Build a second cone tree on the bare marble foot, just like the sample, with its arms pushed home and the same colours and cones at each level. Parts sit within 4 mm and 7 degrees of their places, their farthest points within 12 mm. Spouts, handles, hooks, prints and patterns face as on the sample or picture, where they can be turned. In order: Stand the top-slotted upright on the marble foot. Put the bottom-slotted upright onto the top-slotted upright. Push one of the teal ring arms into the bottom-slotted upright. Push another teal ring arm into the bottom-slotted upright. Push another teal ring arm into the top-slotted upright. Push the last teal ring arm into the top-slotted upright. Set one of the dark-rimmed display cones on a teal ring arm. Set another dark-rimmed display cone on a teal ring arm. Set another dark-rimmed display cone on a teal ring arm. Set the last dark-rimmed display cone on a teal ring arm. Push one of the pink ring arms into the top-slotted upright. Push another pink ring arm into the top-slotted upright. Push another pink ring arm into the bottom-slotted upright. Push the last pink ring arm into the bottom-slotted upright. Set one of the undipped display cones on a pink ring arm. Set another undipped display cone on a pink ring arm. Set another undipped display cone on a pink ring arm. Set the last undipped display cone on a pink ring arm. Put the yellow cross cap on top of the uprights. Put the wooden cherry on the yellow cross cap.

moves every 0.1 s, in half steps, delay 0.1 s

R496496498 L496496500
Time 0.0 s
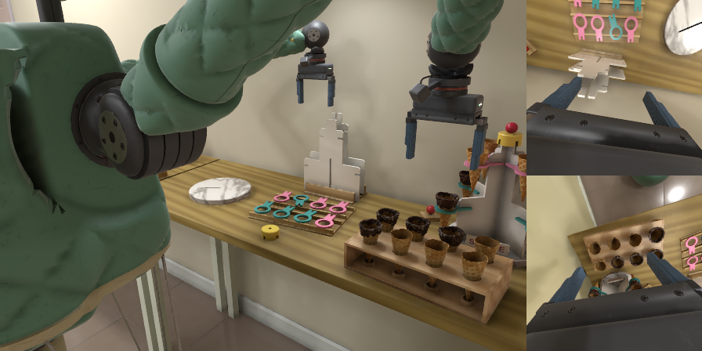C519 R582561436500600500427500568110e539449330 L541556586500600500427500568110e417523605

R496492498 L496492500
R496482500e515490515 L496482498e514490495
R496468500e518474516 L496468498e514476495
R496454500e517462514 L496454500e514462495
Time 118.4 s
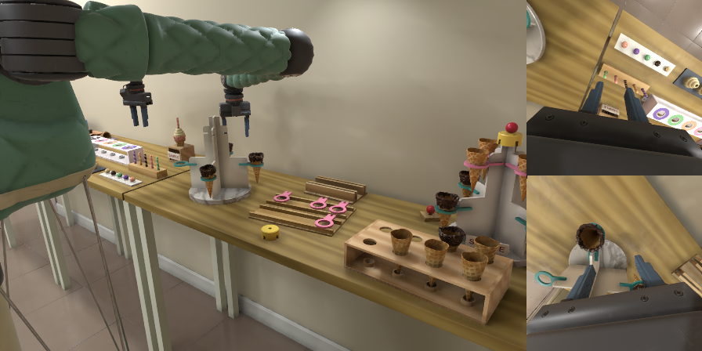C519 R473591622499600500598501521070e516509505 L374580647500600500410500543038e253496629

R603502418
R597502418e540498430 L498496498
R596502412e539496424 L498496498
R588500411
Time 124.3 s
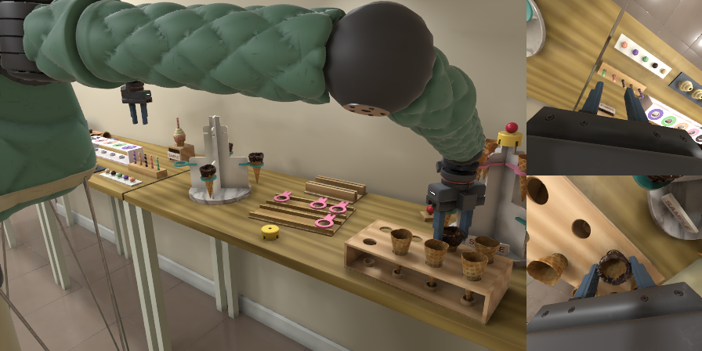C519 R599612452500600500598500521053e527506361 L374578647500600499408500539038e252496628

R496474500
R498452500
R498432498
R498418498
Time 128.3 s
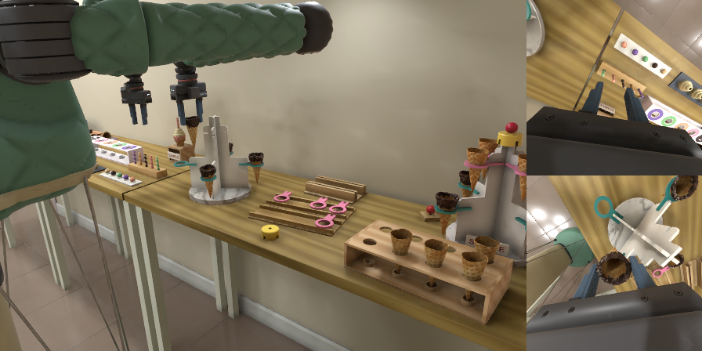C519 R434567588500600500578500563053e524496495 L374579648500600499408500539038e252495628

R427516575502494500500
R445536555
R467552533502496500500
R487554513
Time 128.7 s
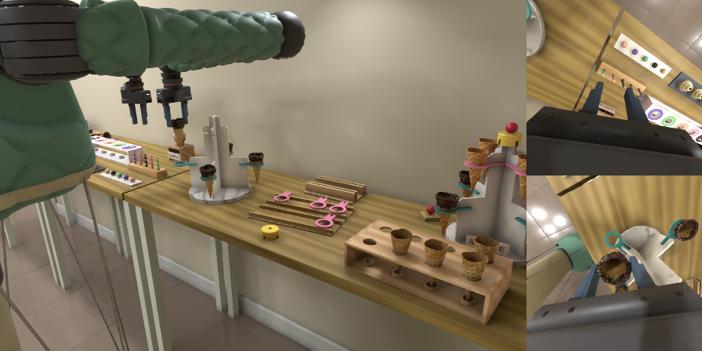C519 R420573603500600500575500566053e510499513 L374578648500600499408500539038e252495628

R498548500
R502532496
R500514496
hold
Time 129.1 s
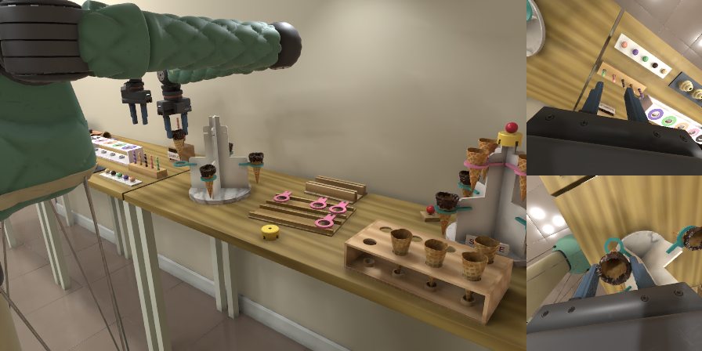C519 R419582604500600500574500567053e508505516 L374578648500600499408500539038e252495628

R498498498
hold
hold
hold
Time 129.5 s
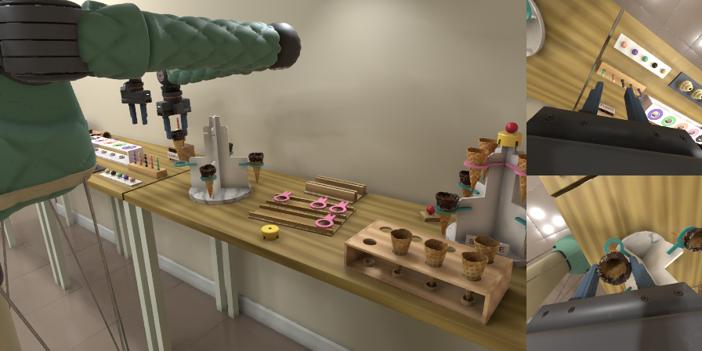C519 R419583604500600500574500567053e508506516 L374578648500600499408500539038e252496628

hold
R501496494
R503498492
hold
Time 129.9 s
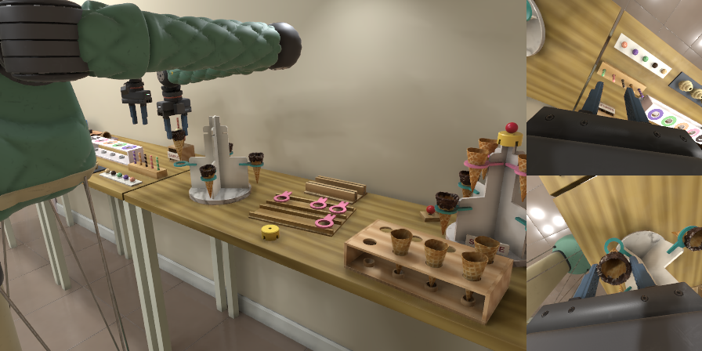C519 R419583604500600500574500567053e508505516 L374578648500600499408500539038e252495628

hold
hold
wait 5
R500504496
R500514496498500500500
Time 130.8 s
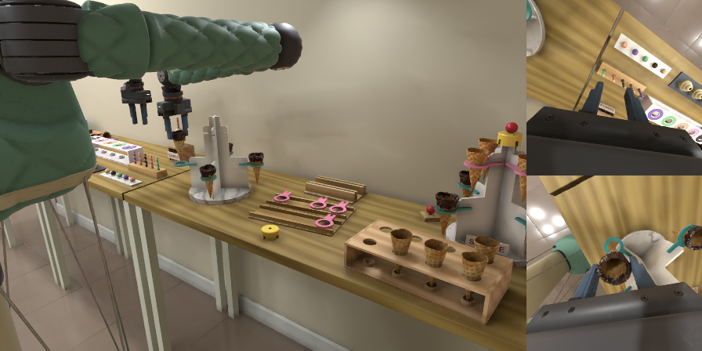C519 R420583604500600500574500567053e508506515 L374578648500600499408500539038e252495628

R500530496
R500544496
R500554496
R500556496500500502500
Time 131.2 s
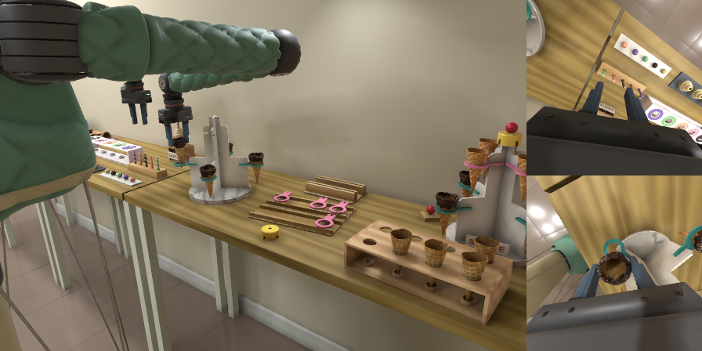C519 R420591603500600499574500567053e508509516 L374578648500600499408500539038e252495628

R498552496
R500542498500500500500
R500528498
R500518496
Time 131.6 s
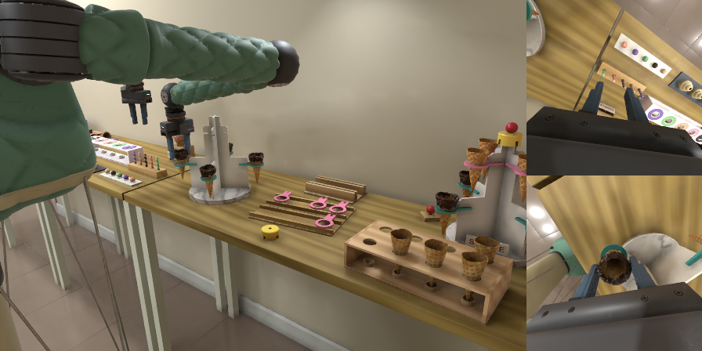C519 R420602603499600499574501567053e506516516 L374578648500600499408500539038e252495628

R500510496
R500504496500500500517
R500500498
hold
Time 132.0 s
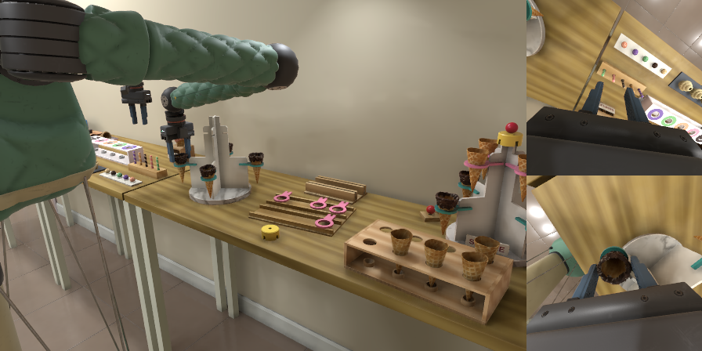C519 R419604603499600499574501567068e506518516 L374578648500600499408500539038e252495628

hold
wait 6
R500488496
R500474496
R500452498
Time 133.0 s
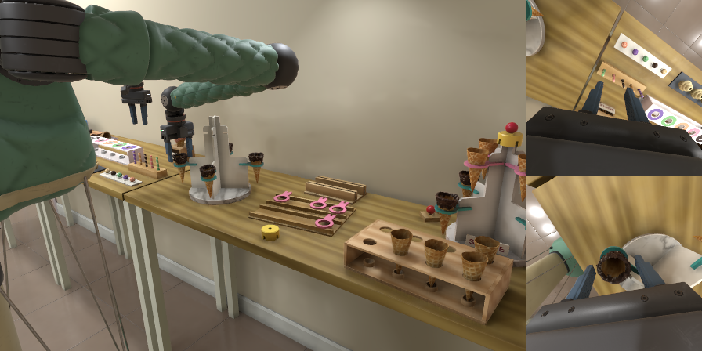C519 R419603603499600499574501567070e506518516 L374578648500600499408500539038e252495628

R500434496 L501496494
R499420492 L509498487
R505412485500496500500 L520500476502500500500
R519420466500488500500e520456482 L540502456
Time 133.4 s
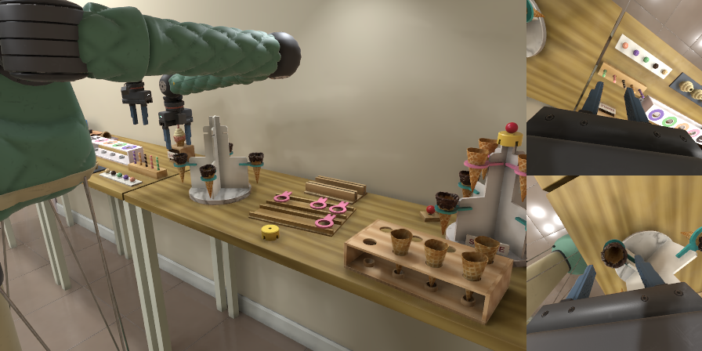C519 R420589603500600499574501567070e508511515 L375579646500600499408500539038e253495629

R534438440500480500468e535460463 L558504436502502500500
R550458415500472500500 L574504417
R562470396500464500500 L583508406502504498500
R566476387500460500500 L587508405
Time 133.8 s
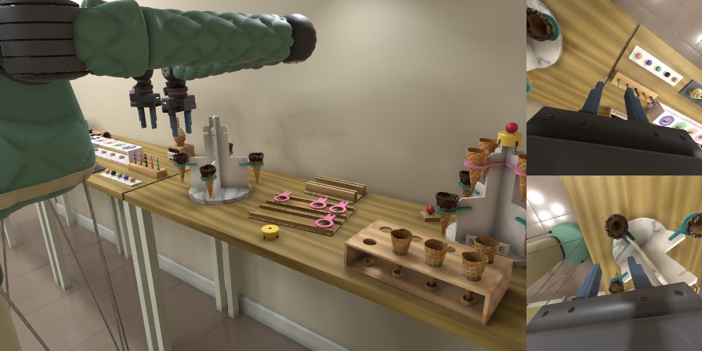C519 R428578590500600499562501578039e517501506 L388580633500600501409499541038e264492635

R569478385500458500500 L587510403502502498500e621486547
R574488392498458500500 L585508405502502498500e631484542
R583496402498458500500 L584508408502504498500e632484538
R594506411498458500500 L585508405e644496530
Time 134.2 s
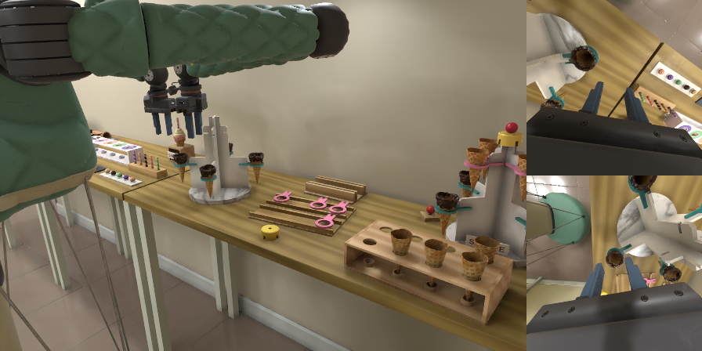C519 R443575567500600499536501593038e530497483 L407583613501600503409500542038e288489645

R605512418498458500500 L587510403502504498500e651498524
R607518423498458500500e535502380 L586510407e644502516
R610514427500458500500e527496379 L586506407502504498500e647504508
R609520425500458500500e520502378 L585510405e653508499
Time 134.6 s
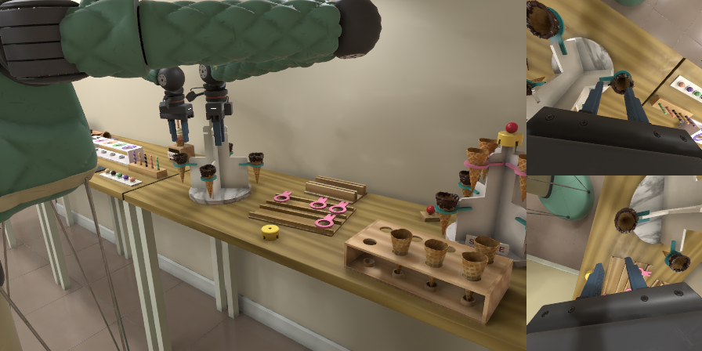C519 R466577551500600499505501600038e540496456 L426585594502600504410500544038e317488650

R609520423500458500500e516508378 L587510403502504498500
R607518425500460500500e507506387 L588508411
R611518425500458500500e503504385 L593512417502502498500
R612518427500458500500e498504392 L598518432502502498500
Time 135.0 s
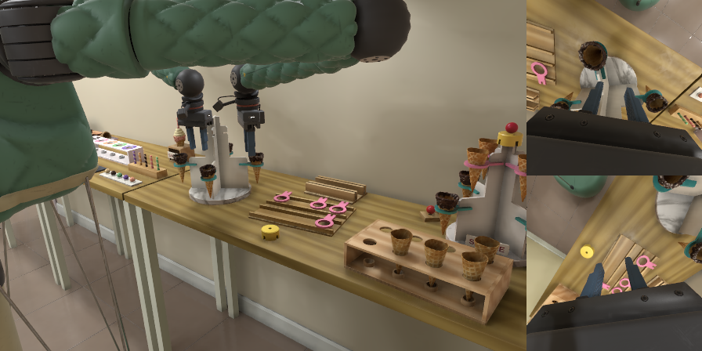C519 R489582535500600499475501597038e543496429 L445588575503600505411500546038e348489649

R608518427500458500500e493504402 L606524448502504498500
R608518429500458498500e491506406 L611528461502504498500
R606518430500460498500e488506415 L614530471502504498500
R606518430500460498500e486504419 L614530477
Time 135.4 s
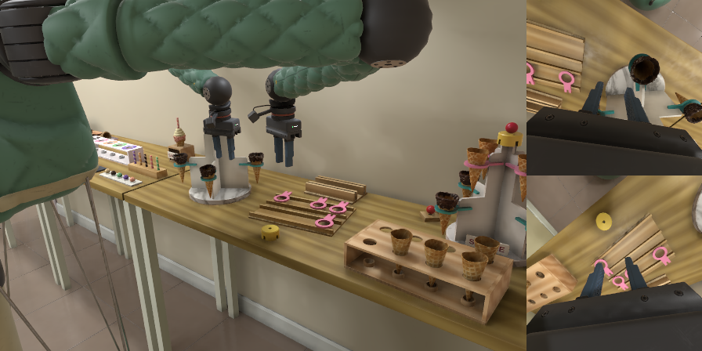C519 R513587520500600499447500585038e542496405 L468594564503600507413500549038e376493641

R608516429500458500500e485502425 L618530477502502498500
R604516432500458500500e486504439 L618530475504504496500
R600516434500460498500e487504449 L620532474
R581512446500468498500 L618532477502504498500
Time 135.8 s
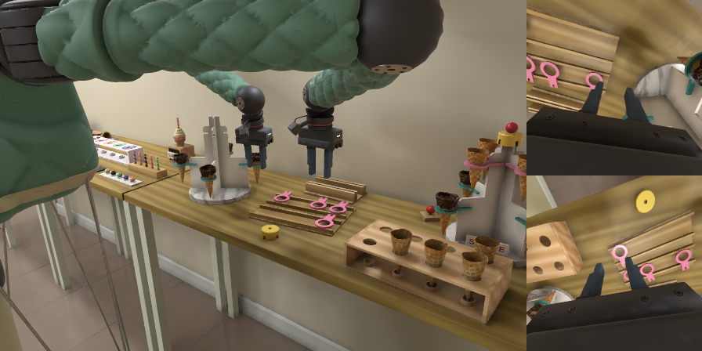C519 R536591505499600500424500566038e538496386 L493601559504600508414500551038e397498631

R560508460500476498500 L618532477502504498500
R532504477500486498500 L617530479
R513498489 L617530479504502496500
R502496498500498500500 L617528479504504496500
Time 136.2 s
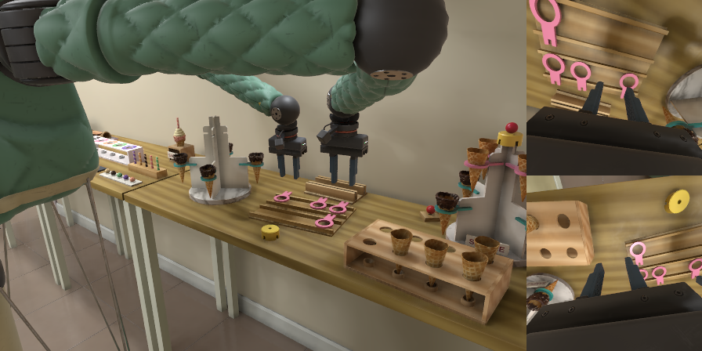C519 R548593498500600500415500553038e535497378 L519608553505599509415499552038e416506617

L614528477
L611528479502504498500
L604528478504504498500
L587522484
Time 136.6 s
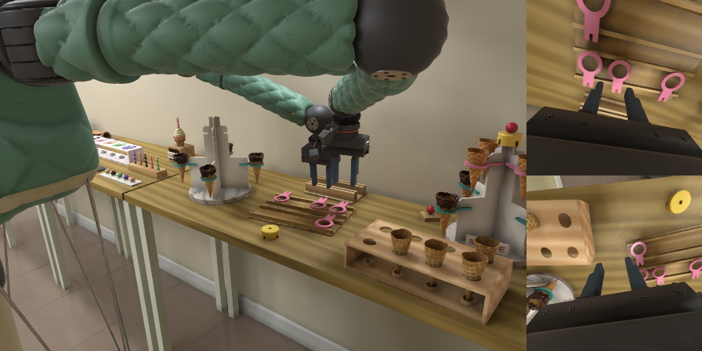C519 R548593497500600500415500553038e535497378 L544615548506599510416499554038e432514599

L563514488
L536506499
L516500500
L502498504
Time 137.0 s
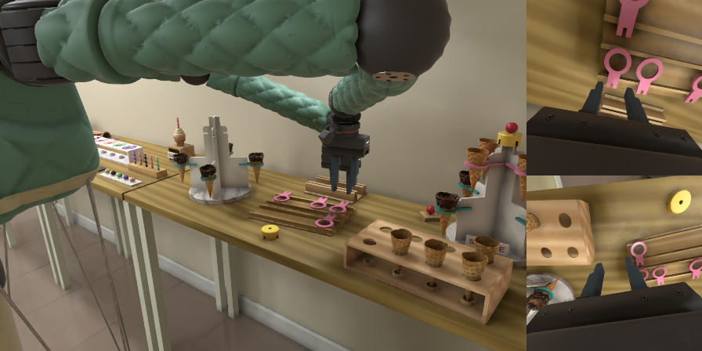C519 R548593497500600500415500553038e535497378 L557619546506599511416499555038e441520584

hold
hold
hold
hold
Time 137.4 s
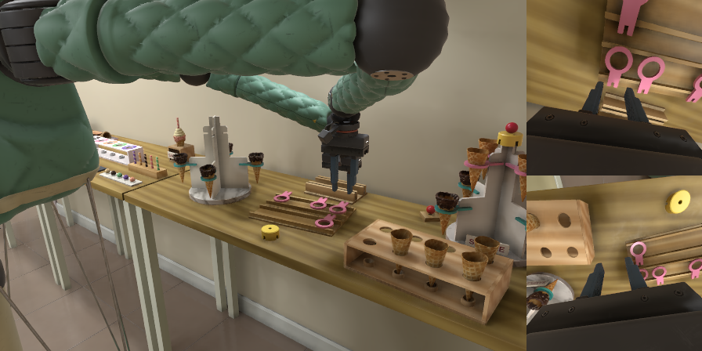C519 R548593498500600500415500553038e535497378 L557619546507599511416499555038e441520584

hold
R494496503
L496496502
R494496503
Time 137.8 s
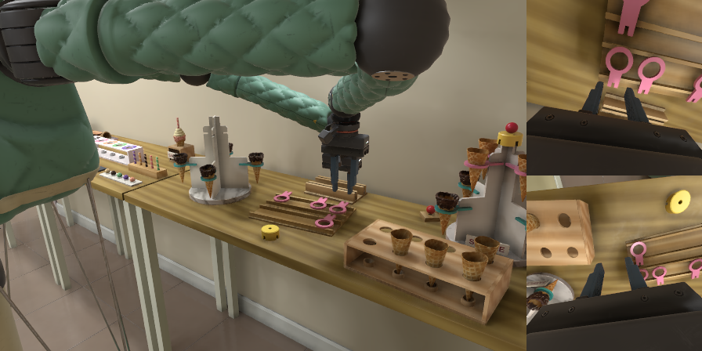C519 R548593498500600500415500553038e535497378 L557619546507599511416499555038e441520584

hold
hold
hold
L496504500
L496514500500502498500
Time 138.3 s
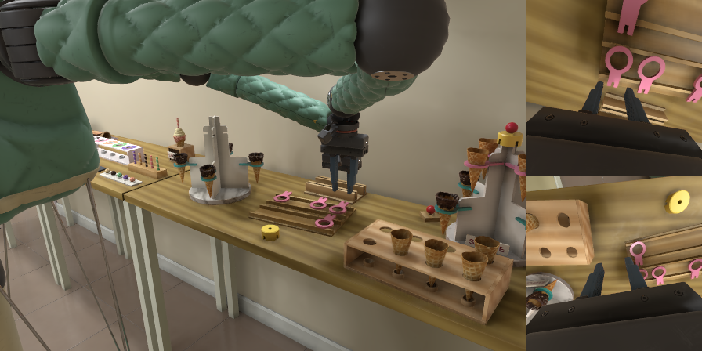C519 R548593498500600500415500553038e535497378 L557619546507599511416499555038e441520584

L496528500
L496536500
L496538500
L496534500
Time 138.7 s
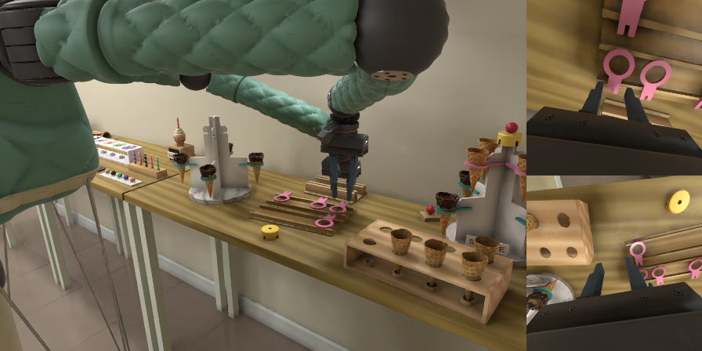C519 R548593498500600500415500553038e535497379 L557626546508599511417500556038e441523583

L496524500
L496512500
hold
L496498500
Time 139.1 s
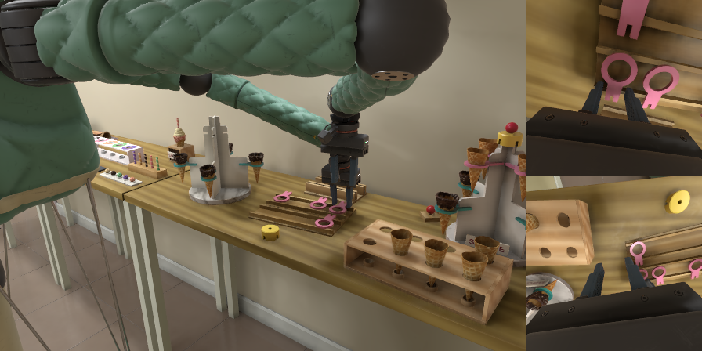C519 R548593498500600500415500553038e535497378 L557631546508599511417500556038e441527581

L496496500500500500461
hold
hold
hold
hold
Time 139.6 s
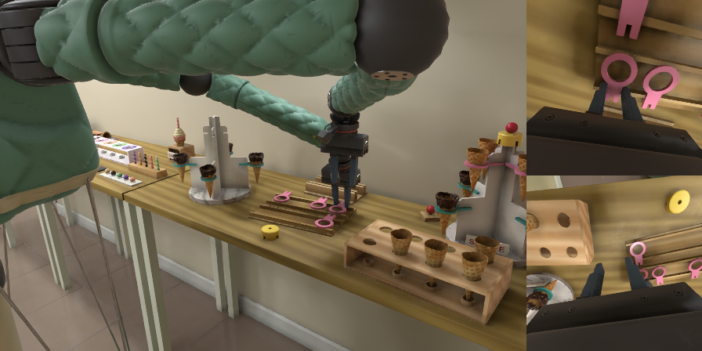C519 R548593498500600500415500553038e535497379 L557631546507599511417500556024e441527581

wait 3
L496488500
L494474501
L486454503500502500500
R496498502 L473438507500506500500
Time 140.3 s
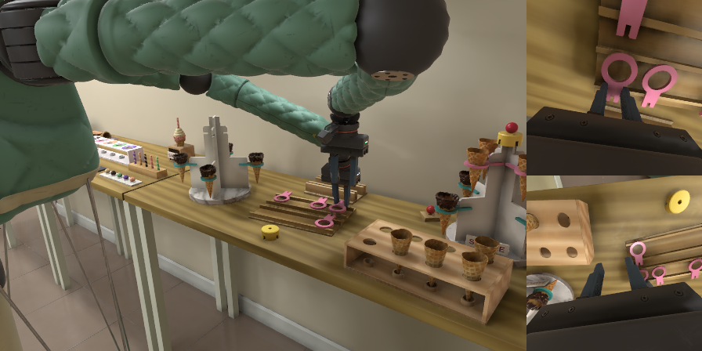C519 R548593498500600500415500553038e535497379 L556629546507599511417500556023e441526582

R495506511 L449428515500512500500
R492518523502500498500 L426424521500518502500
R486540544506500495500 L404424529498524502500
R484560562509500493500 L394428530498526502500
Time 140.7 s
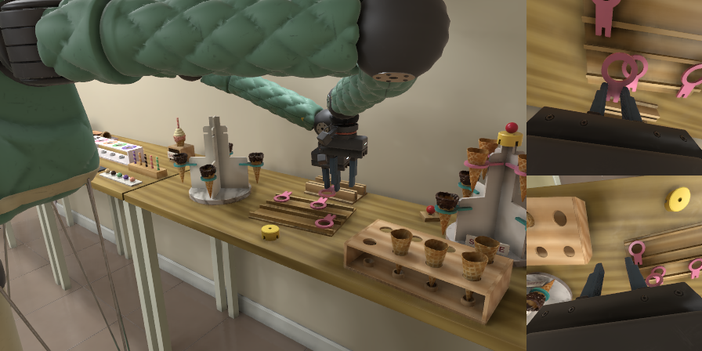C519 R547596500500600500415500553038e536498381 L547616549509599511422500562023e434515595

R481576578511500493500e522538584 L389428533498526502500
R482580582511500493500e521540592 L386430531498526502500
R483568570509500493500e516540581 L386430531498528502500
R485554554508500495500e510538567 L384428531500530502500
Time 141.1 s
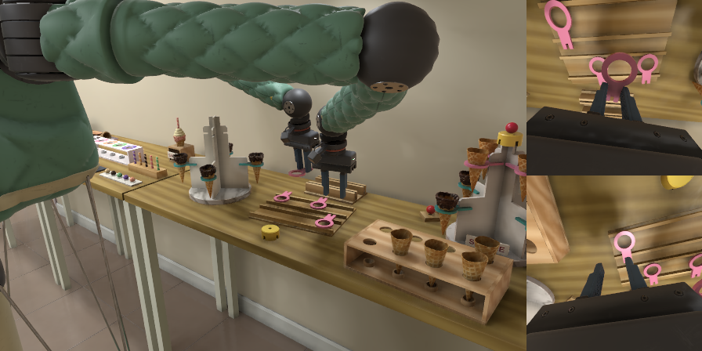C519 R544610515505600507415500553038e540504395 L525601555510599508435500576023e418502615

R491528531506500495500e506524544 L388426529500528502500
R493512513504500498500e505512528 L388426529498528502500
Re502510516 L388432529498528502500e414460550
R498496500 L387428533500528502500
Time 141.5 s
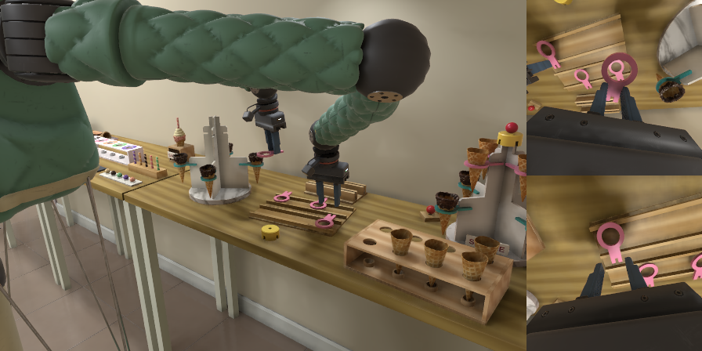C519 R542619523507599511415500553038e541508403 L502587562511599506452500588023e399491630

L387426533500528502500
L385430533500528502500
L387430535500528500500
L387432537500528500500
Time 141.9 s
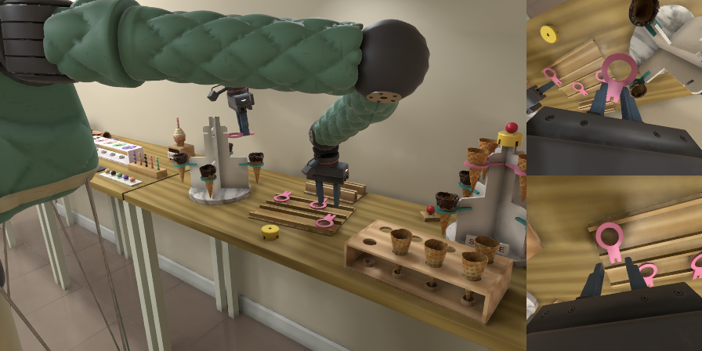C519 R542619523507599511415500553038e541508403 L479572568512599504470500595023e376481640

L394442546498526502500e382476529
L397448560500528500500e374480524
L405458575500528500500e367496521
L408468585500526500500e365508515
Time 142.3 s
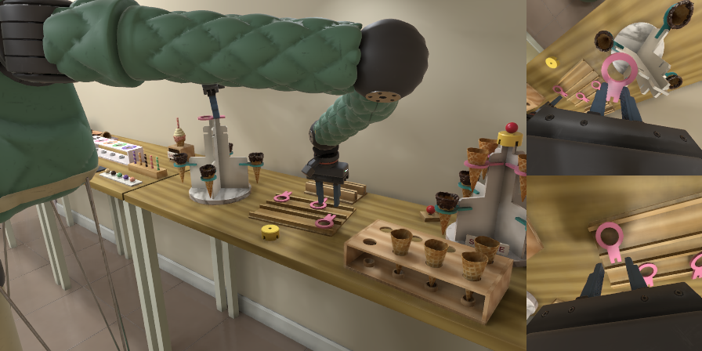C519 R542619523507599511415500553038e541508402 L457560578513599501490500600023e348475647

L416480588500524500500e374514508
L424492586500524500500e386520503
L442518564500518500500e420526502
L460544542502512500500e454532502
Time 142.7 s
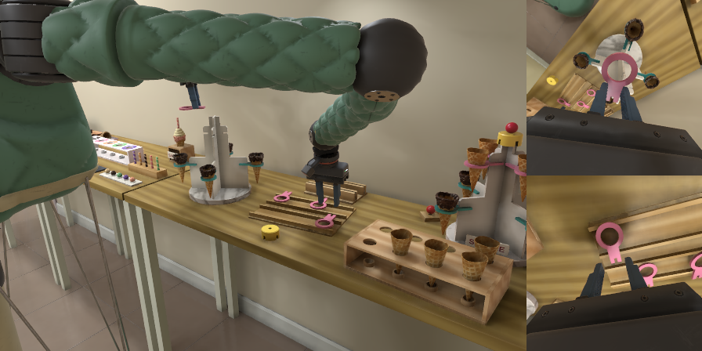C519 R542619523507599511415500553038e541508402 L439556596513599498509500600023e319477649

L480570520502506500500e494534503
L493582507
L498574498
L498556498
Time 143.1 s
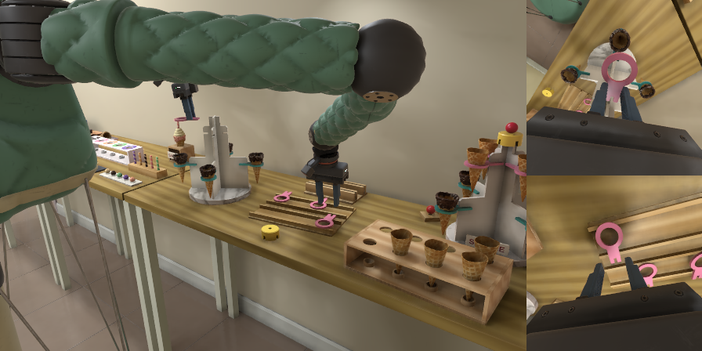C519 R542619523507599511415500553038e541509403 L434569602513599498514500599023e313483649

L498532498
R496496498 L498514498
hold
hold
